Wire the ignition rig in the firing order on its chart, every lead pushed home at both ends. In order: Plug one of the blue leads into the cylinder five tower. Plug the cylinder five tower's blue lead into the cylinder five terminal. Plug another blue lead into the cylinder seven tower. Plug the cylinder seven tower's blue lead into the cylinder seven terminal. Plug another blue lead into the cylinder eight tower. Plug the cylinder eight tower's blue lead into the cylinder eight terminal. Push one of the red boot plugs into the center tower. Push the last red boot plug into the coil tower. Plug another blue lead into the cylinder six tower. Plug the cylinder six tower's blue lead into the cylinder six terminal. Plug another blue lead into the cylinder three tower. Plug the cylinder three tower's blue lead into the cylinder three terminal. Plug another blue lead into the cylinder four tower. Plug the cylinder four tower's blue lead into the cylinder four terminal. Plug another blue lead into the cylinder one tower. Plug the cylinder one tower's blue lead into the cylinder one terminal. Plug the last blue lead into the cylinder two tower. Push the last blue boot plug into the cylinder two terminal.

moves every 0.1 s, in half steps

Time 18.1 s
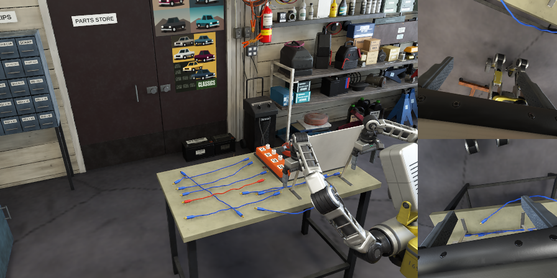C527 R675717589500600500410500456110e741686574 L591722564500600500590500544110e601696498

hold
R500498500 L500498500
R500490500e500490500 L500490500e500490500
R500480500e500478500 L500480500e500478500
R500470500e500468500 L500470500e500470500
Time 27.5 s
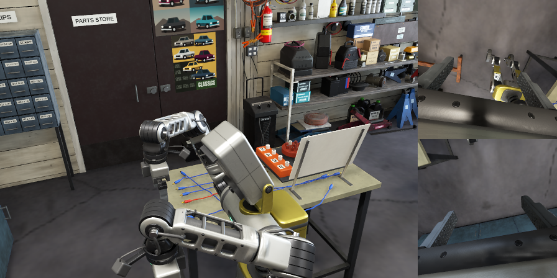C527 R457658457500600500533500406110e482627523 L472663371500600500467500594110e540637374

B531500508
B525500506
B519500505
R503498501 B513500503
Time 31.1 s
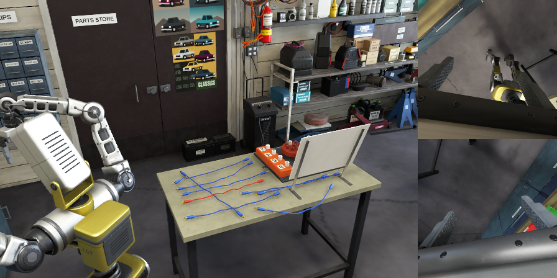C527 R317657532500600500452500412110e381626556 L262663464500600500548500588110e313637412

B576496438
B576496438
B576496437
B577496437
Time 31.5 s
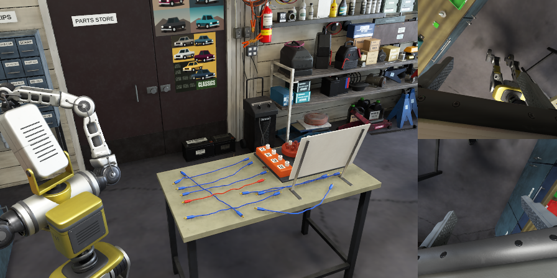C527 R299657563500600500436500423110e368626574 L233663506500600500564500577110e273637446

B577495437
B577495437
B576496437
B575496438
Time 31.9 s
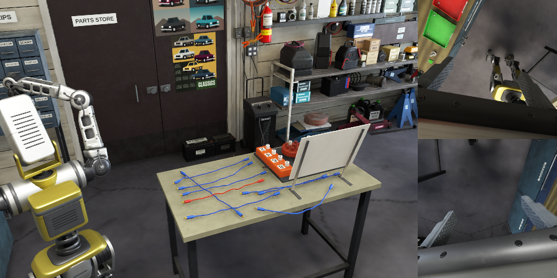C527 R289657597500600500423500437110e358626595 L213663554500600500577500564110e241637487

B575496439
B574496439
B573496439
B572496440
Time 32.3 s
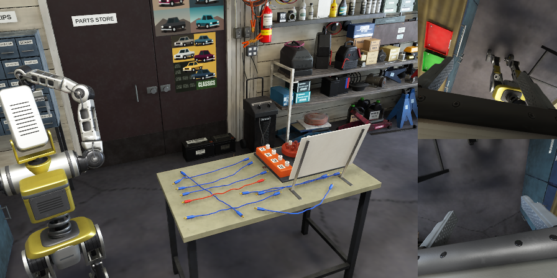C527 R285657630500600500412500452110e352626616 L202663602500600500588500548110e217637531

B571496442
B570496443
B568496444
B566497446
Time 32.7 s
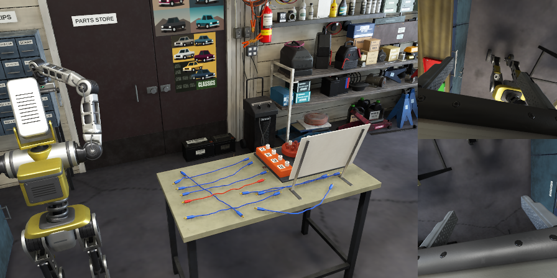C527 R287657662500600500405500468110e351626637 L200663649500600500595500533110e203637577

B564497447
B562497449
B560497450
B558498452
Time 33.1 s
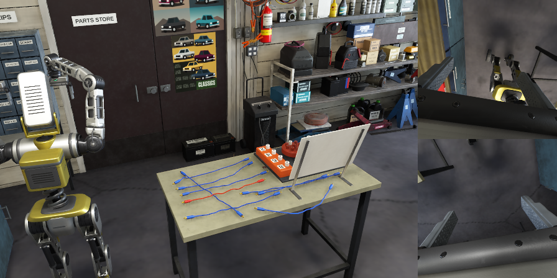C527 R293657690500600500402500483110e352626655 L206663690500600500598500518110e197637619

B556498454
B554498457
B551498459
B548498460
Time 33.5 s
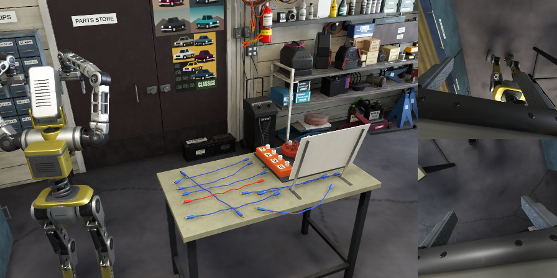C527 R301657713500600500400500495110e356626671 L215663724500600500600500505110e197637656

B545498462
B543499465
B540499468
B536499470
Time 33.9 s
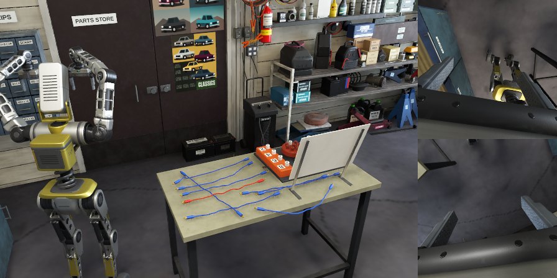C527 R310657730500600500400500506110e360626683 L225663750500600500600500494110e201637685

B533499472
R501500497 B530499475
B527500478
B524500481
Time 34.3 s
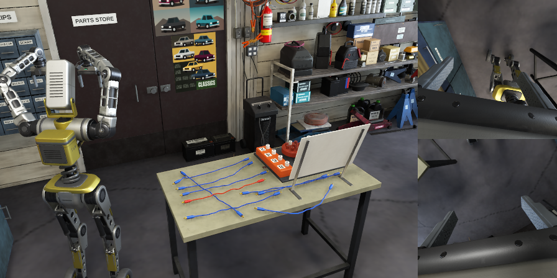C527 R318657741500600500401500513110e364626691 L235663767500600500599500487110e206637705

B521500483
R497500499 L498498496 B517500486
B513500489
B510500492
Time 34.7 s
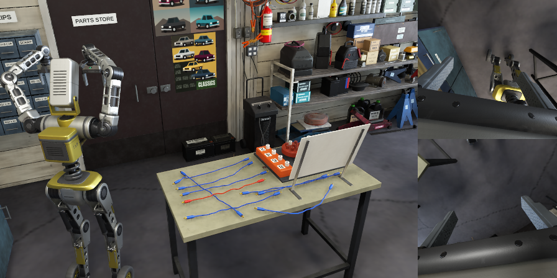C527 R322658747500600500401500517110e367627696 L240663776500600500599500483110e209637717

B507500494
L500500500
B502500498
L499500498 B506500496
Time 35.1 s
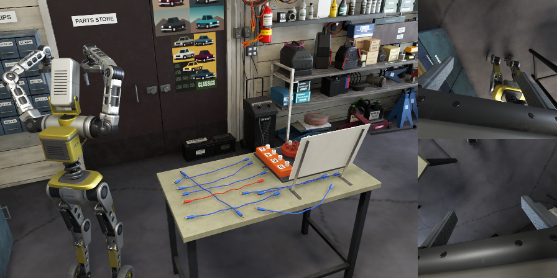C527 R323657748500600500402500518110e367627697 L241662778500600500598500482110e210637720

B512500491
B518499486
B524499481
R503500501 B529499477
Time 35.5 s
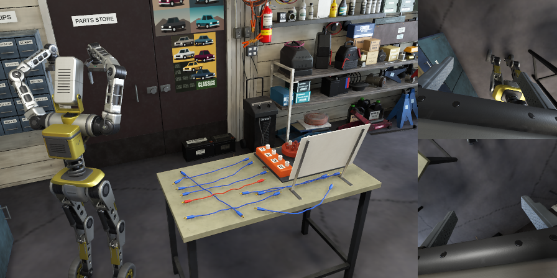C527 R327657754500600500402500522110e370627701 L247663787500600500598500478110e213637730

B534499472
B539499468
L504500503 B544499465
B548499462
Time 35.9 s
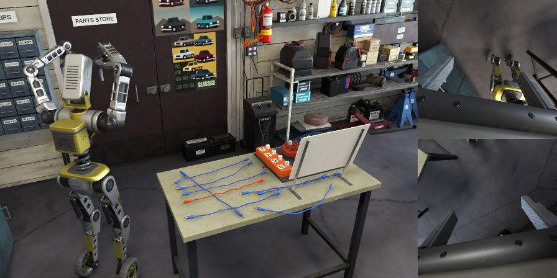C527 R339657767500600500405500531110e377627710 L262663807500600500595500469110e223637754

B552498458
B556497454
B560497452
B563497449
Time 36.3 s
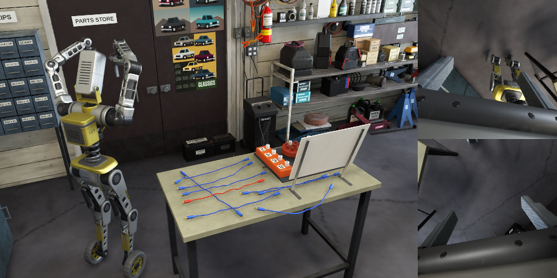C527 R361657786500600500411500545110e388627722 L291663838500600500589500455110e242637786

R503500501 B565497447
B568497445
B570497444
B572496442
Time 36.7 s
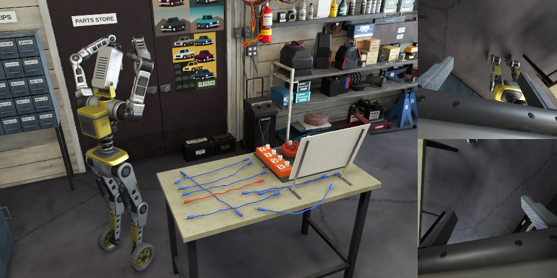C527 R388657803500600500420500559110e403627735 L328663866500600500581500441110e270637822

B573496441
L502500499 B574496440
B574496440
B574495440
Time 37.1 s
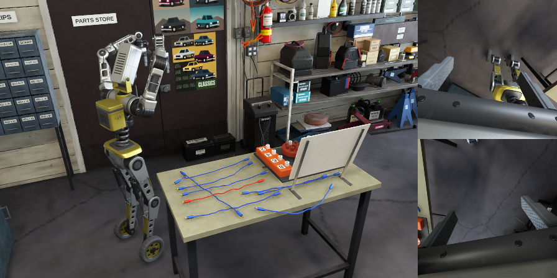C527 R420657815500600500432500573110e422627746 L372663888500600500569500427110e307637856

L502500499 B574496441
B573496441
B571496442
B569496444
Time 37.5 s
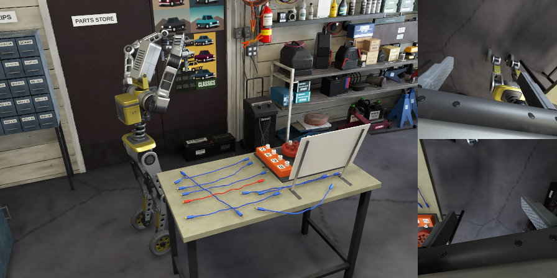C527 R452657822500600500446500584110e443627753 L418663902500600500555500416110e349637882

B567497446
R499500498 B564497448
B561497451
B558498454
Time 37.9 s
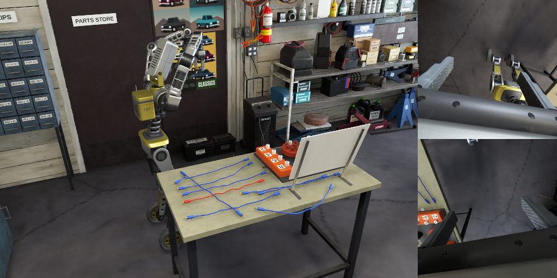C527 R482657822500600500459500591110e462627756 L460663907500600500541500409110e390637898

B554498456
B550498459
B546498463
B541499467
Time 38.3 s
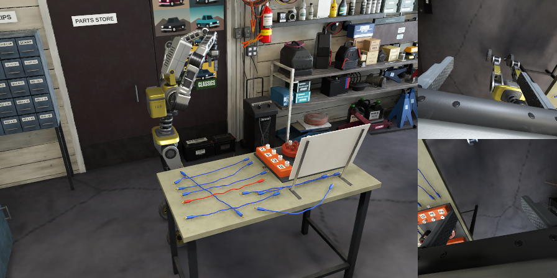C527 R504657820500600500470500596110e477627756 L493663906500600500530500405110e423637906

B536499471
B531499475
L496498500 B526500479
R498500501 B520500484
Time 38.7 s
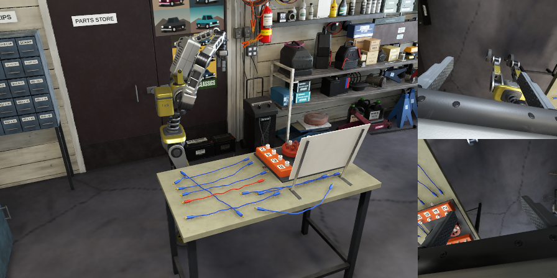C527 R517657817500600500477500597110e487627756 L512663904500600500523500403110e444637909

L496500502 B514500488
B509500493
hold
hold
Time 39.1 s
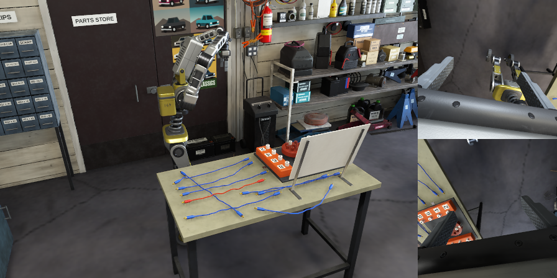C527 R521658817500600500479500598110e490627756 L517663904500600500521500402110e451637910

hold
hold
hold
hold
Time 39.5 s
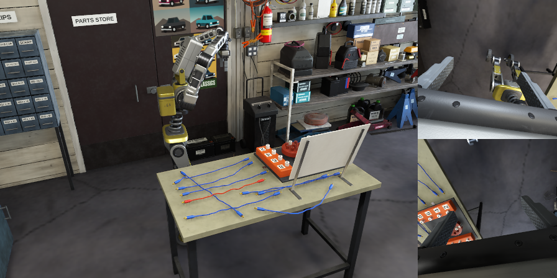C527 R520657817500600500479500598110e490627756 L517663904500600500521500402110e451637910

hold
hold
L476500511
L452500524
L430500534
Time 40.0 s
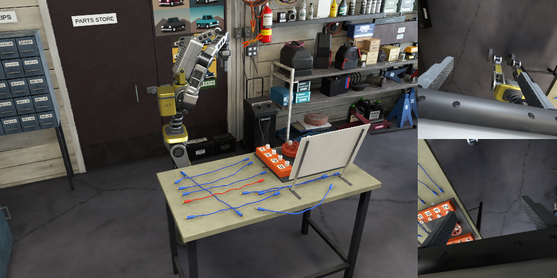C527 R520658816500600500479500598110e490627756 L512663906500600500521500402110e446638913

L423500538
L430500534
L444500526e449510512
L469500515e468500499
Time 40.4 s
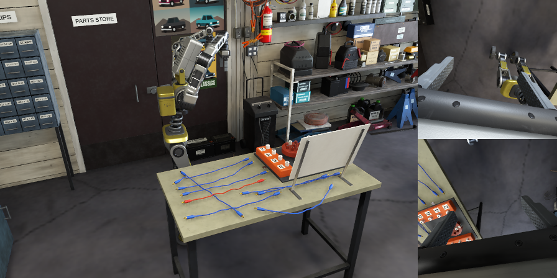C527 R520657817500600500479500598110e490626756 L497663913500600500521500402110e433642919

Le489498497
L500500500
hold
hold
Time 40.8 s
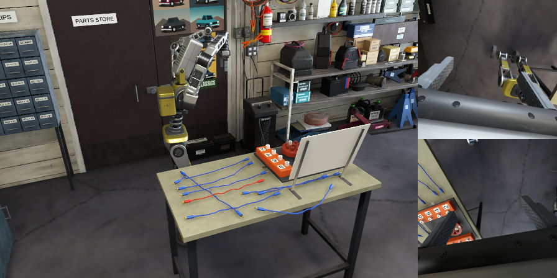C527 R520657817500600500479500598110e490626756 L496663914500600500521500402110e432642918

B506500496
B517500490
B530500482
B542499475
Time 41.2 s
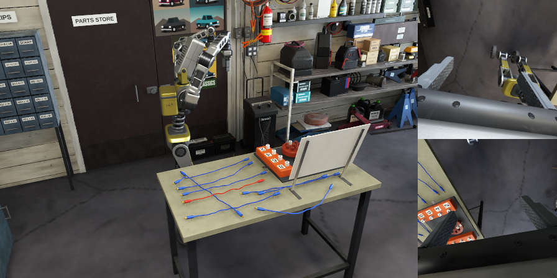C527 R526657816501600500482500598110e495626755 L504662913501600500518500402110e441642920

L507502501 B551498470
B558498466
B562498463
R502500499 B564498462
